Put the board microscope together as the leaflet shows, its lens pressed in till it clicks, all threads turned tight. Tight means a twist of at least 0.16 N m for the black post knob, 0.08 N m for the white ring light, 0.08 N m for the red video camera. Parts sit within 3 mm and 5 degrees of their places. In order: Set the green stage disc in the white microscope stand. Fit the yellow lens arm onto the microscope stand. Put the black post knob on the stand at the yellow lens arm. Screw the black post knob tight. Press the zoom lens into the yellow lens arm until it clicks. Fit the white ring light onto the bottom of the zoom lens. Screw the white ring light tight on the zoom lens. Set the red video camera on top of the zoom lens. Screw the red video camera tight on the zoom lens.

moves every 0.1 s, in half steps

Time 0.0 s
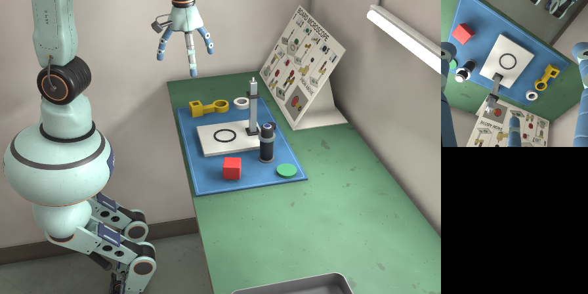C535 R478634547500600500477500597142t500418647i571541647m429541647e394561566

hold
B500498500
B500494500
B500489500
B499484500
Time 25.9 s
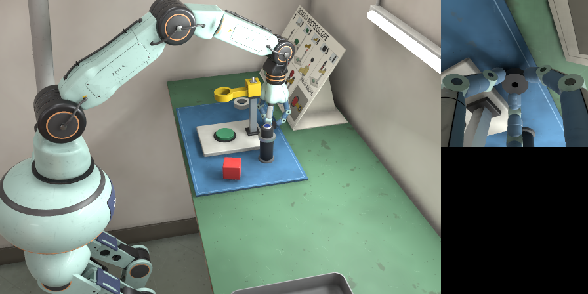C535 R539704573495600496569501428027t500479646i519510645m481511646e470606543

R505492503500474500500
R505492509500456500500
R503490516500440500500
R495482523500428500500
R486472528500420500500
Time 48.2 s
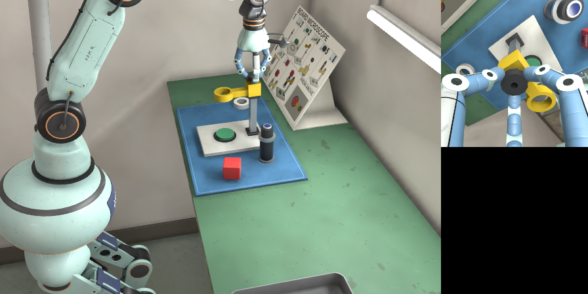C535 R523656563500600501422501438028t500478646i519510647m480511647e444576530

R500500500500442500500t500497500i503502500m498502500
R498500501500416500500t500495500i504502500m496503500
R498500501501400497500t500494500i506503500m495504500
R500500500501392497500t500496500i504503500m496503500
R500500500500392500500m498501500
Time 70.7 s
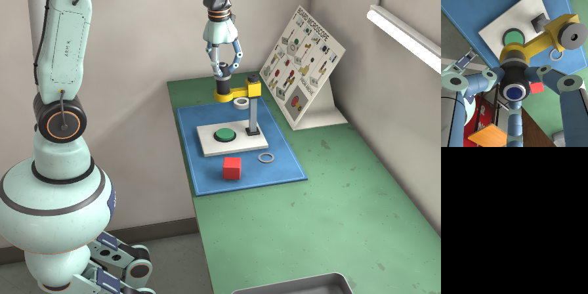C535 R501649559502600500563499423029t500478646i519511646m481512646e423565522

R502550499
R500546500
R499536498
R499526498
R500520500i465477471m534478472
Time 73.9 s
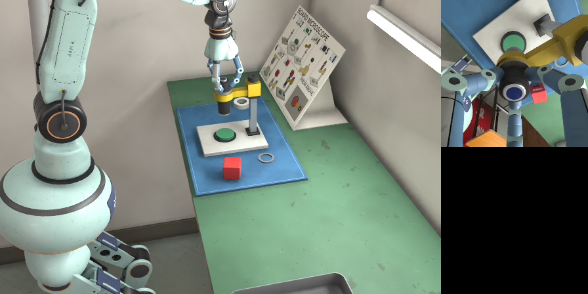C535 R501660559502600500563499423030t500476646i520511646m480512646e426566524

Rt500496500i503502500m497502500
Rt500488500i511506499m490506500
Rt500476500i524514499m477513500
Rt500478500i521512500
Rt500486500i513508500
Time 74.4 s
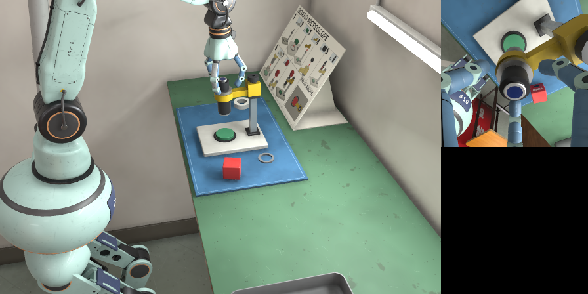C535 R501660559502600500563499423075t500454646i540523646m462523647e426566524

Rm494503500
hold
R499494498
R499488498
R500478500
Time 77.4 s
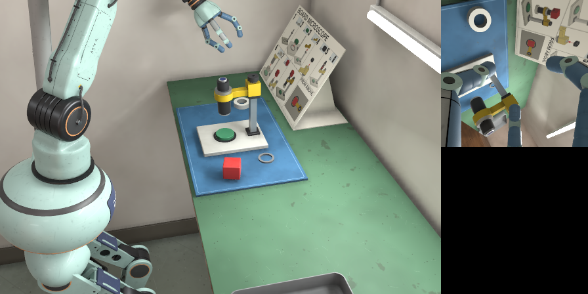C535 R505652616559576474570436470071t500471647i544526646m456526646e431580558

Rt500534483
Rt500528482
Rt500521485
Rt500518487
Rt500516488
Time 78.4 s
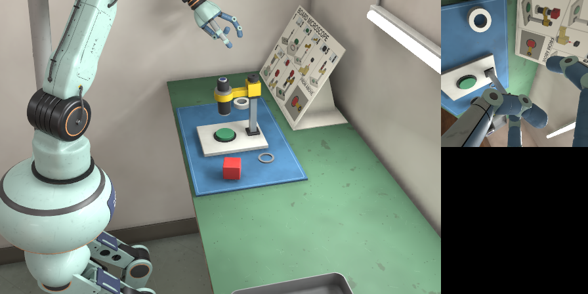C535 R505652616559576474570436470070t500528603i544526646m456526646e431580558

R500518500t500499496e500518500
R500528500e499534498
R498536501t500500499e499542498
R498542501e500542500
R500550500e501542502
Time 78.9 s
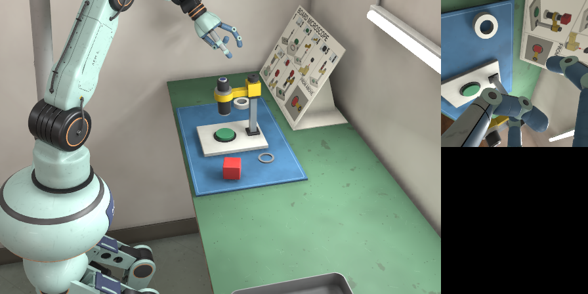C535 R505662616559577474570436470070t500528599i544526646m456526646e431589558

R502546499t500500501e502542499
R500542500e502542499
R500542500t500500501e502542499
R501542502t500501502e502540499
R503538501e502538499
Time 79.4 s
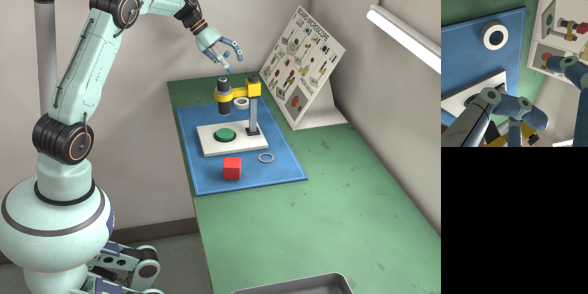C535 R505675617559577474570436470070t500528601i544526646m456526646e431601559

R502540499e504538499
R500538500t500500501e504538499
R500538500e504538499
R500542500e504540499
R500540500e506540498
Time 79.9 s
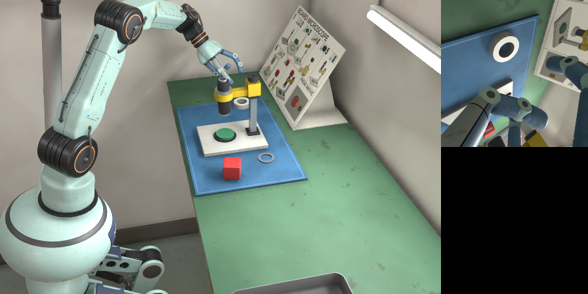C535 R506686617559576474570436469071t500528603i544526646m456526646e432611558

R500538500e506540498
R502540499e506540498
R502540499e506540498
R500536500e505540496
R500534500e505540494
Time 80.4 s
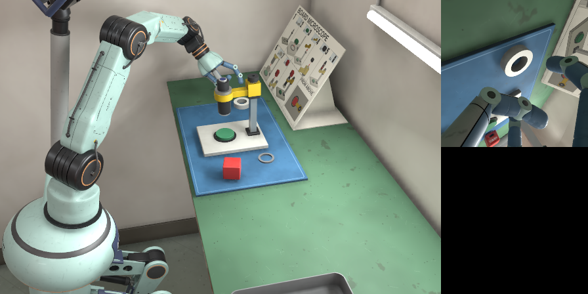C535 R506696617559577474570436470071t500528603i544526646m456526646e434622557

R500530500e505538494
R498520501e505530494
R498510501e501516496
hold
R500500500
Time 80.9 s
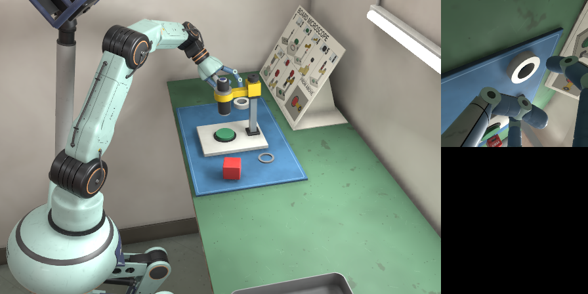C535 R506700617559576474570436470071t500528603i544526646m456526646e435629556

hold
hold
R506510500499500498500
R510520499
R514532498
R516538497
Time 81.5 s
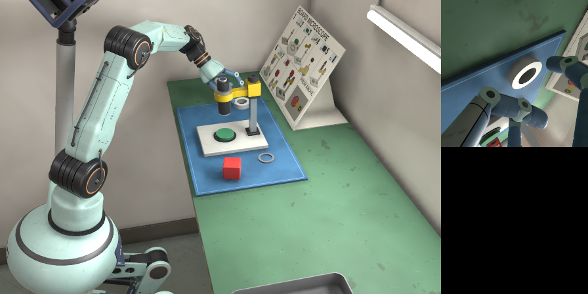C535 R508704616560576474569435470071t500528603i544526646m456526646e436630557

R511532496
R508520498
R504508499
hold
hold
hold
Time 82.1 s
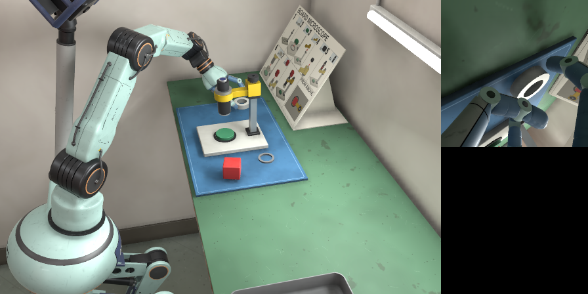C535 R509709616560576474570435470071t500528603i544526646m456526646e437631558

Ri492495500m508495500
Ri487492502m513492502
Ri488493501m513492501
Ri487493501m513492501
R500502500i486492499m514492499
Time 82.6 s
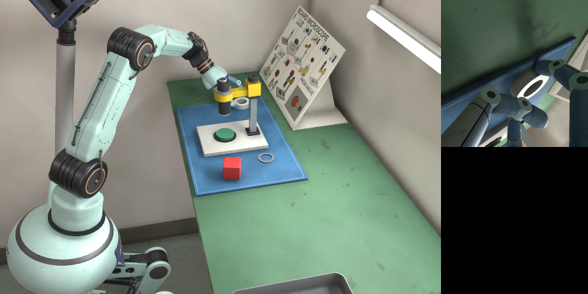C535 R509708616560576474570435470054t500528603i534519648m467519648e437631558

Ri485492499m515492498
Ri485493498
Rm514494497
hold
Ri486495497
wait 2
R500498500
R500490500
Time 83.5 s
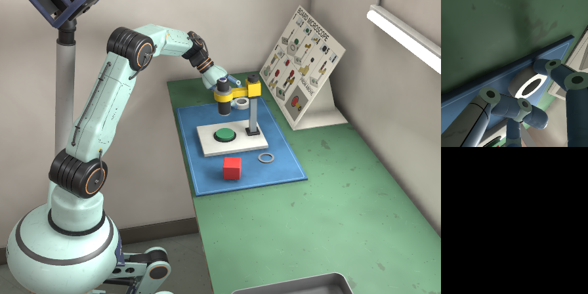C535 R509708616560576474569435470051t500528603i533516650m468515649e437631558

R497478497500506500500
R495466489500514500500
R489460472499526498500
R483458451499540498500
R474458429499554496500
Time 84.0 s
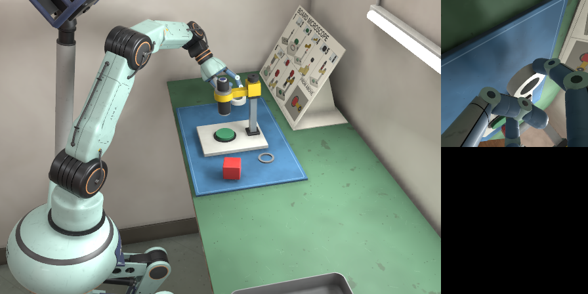C535 R506698607552575460559434453050t500528603i533515650m468514649e436630557

R471460413499564496500
R472466402497568497500
R474472397496566499500
R482482397497558499500
R493488404497546499500
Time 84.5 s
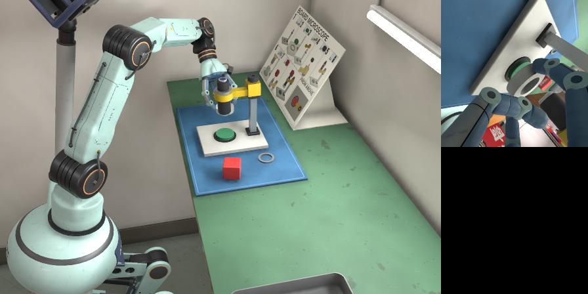C535 R499690582527574438526432431050t500528603i533515650m468514649e437626549

R500494418497532499500
R506498437498518501500
R505500461498508501500
R504500478
R503500491
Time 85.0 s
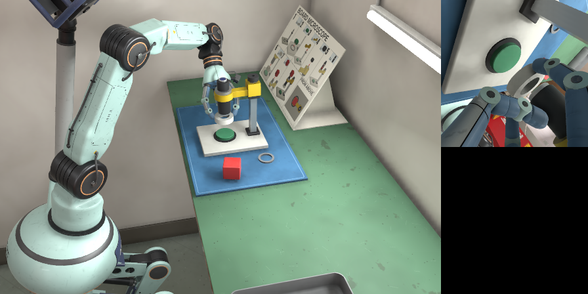C535 R499690567516573433514432428050t500528603i533515650m468514649e437623542

R501500497
hold
hold
R501496497
R503494495
R503492497500502500500
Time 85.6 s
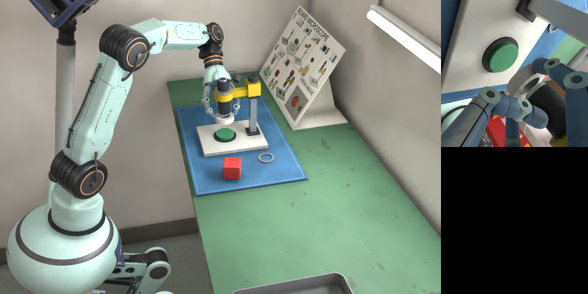C535 R500689566516573433514431429050t500528603i533515650m468514649e437623542

R502490499500500500500
R497492499498492501500
R493494498498480501500
R488496495500462500500
R483496493500444500500
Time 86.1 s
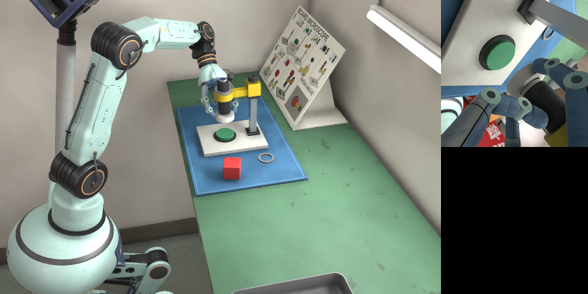C535 R499687565530572438529431434050t500528603i533515650m468514649e433620538

R479496488500430500500
R480498483500420500500
R483498480500418500500
R485500478500418500500
R488500476501418502500
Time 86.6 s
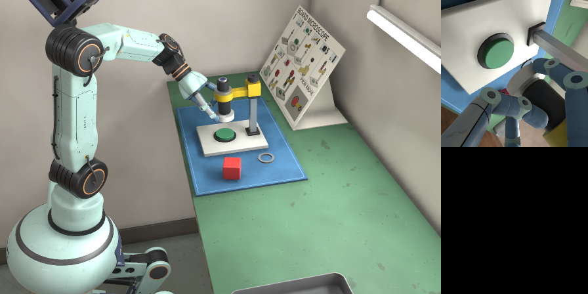C535 R495687562563571470564430467050t500528603i533514650m468513649e415611511

R492500475499420503500
R497500476499428503500
R500500479501436502500
R501500483503448501500
R504498486500460500500
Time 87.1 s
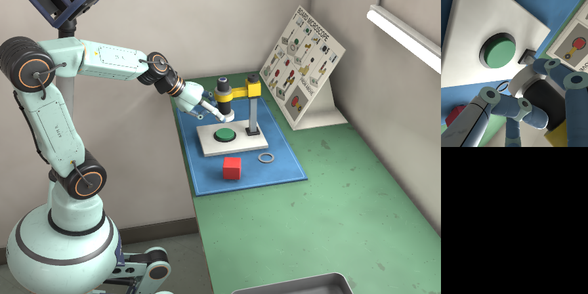C535 R494687558568572514571431514050t500528603i533515650m469514649e391611495

R505498490500470500500
R506498492500474500500
R506498492500476500500
R506498494500480500500
R506498494500480500500
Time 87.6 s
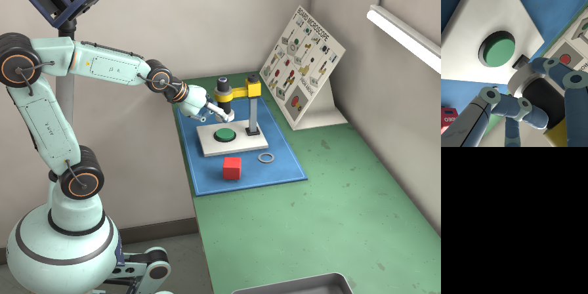C535 R495687556562572531565431533048t500528603i533513650m470512649e383611501

R506500492500480500500
R506500494500478500500
R506500494498476501500
R508500491498470501500
R510500491500462500500
